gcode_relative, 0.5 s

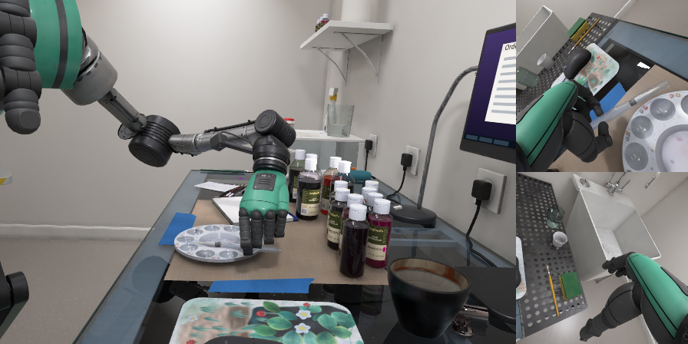R 542 16 1041, 0 0 -100, 100 0 0, 96, tips 15 -12 123, 21 106 124, 4 106 125, -13 107 122, -28 104 102. L 409 388 795, 0 0 -100, -54 84 0, 3, tips 17 -33 106, 18 -57 108, 6 -45 63, -10 -43 56, -22 -42 51. Camera 792 -30 1051, -66 73 -21, 73 68 5

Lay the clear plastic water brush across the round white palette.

T2 G91 G1 X-43.7 Y3.0 Z7.3 A-0.2 B-0.3 C-31.4 S0.0
